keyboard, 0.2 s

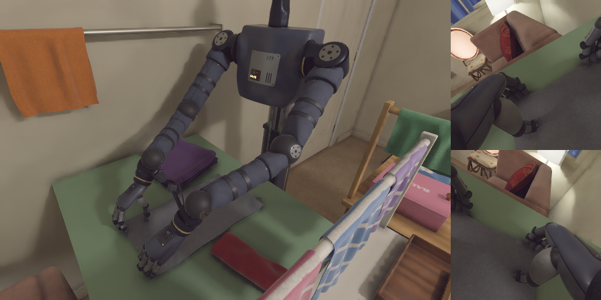R -278 623 532, 11 98 -18, -77 -3 -64, 52, tips 14 13 124, 21 81 125, 4 81 125, -13 81 121, -28 84 109. L -177 622 410, -16 98 14, 76 4 65, 52, tips 15 -13 124, 21 -80 126, 4 -80 125, -13 -81 122, -28 -83 109. Base. Camera 1441, 1 53 85, 100 -3 0

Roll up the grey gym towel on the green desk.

R> a1 f1 j1 x7 thumb 1 8 0 index 0 -3 0 middle 0 -2 0 ring 0 -6 0 little 0 -7 0 L> f1 x8 thumb 1 -8 -1 index 0 4 -1 middle 1 2 -1 ring 0 7 0 little 0 7 0
